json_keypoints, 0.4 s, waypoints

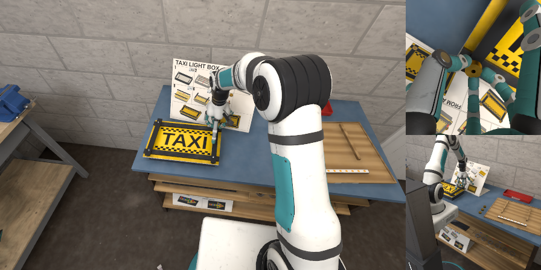R 604 216 94, 0 1 -100, 35 94 1, 21, tips 0 -18 146, 89 -29 145, 12 15 145, -10 15 146, -100 -32 140. Base. Head 8 53. Camera 16 198 796, 59 8 -80, 14 -99 0
{"arm": {"points": [603.8, 214.8, 213.6, 596.8, 196.6, 93.5, 611.0, 234.8, 93.8], "thumb": [0.0, -17.9, 146.1], "index": [89.3, -28.7, 145.3], "middle": [11.5, 15.0, 145.5], "ring": [-10.5, 15.1, 146.4], "little": [-99.6, -32.3, 140.2]}, "base": [0.0, 0.0, 0.000], "head": [0.140, 0.926]}

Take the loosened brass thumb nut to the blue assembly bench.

{"arm": {"points": [603.8, 214.5, 218.2, 599.3, 203.0, 98.1, 608.6, 227.7, 98.3], "thumb": [0.0, -9.9, 142.1], "index": [90.0, -28.8, 144.9], "middle": [6.5, 10.4, 142.4], "ring": [-6.5, 8.1, 142.4], "little": [-100.3, -32.5, 140.0]}, "base": [-0.2, 0.1, 0.000], "head": [0.138, 0.926]}
